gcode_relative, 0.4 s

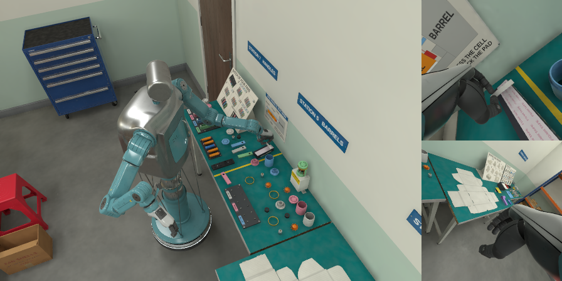R 288 -521 330, 1 0 -100, 91 -42 1, 38, tips 15 20 125, 21 73 125, 4 73 125. L 567 348 52, 0 1 -100, -72 -69 0, 2, tips 18 -34 106, 19 -56 109, 6 -44 64. Base. Camera 740 -1075 1536, -26 65 -71, 95 30 -7

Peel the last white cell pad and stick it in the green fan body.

T2 G91 G1 X-59.5 Y1.9 Z5.8 A1.7 B1.6 C-14.9 S0.0
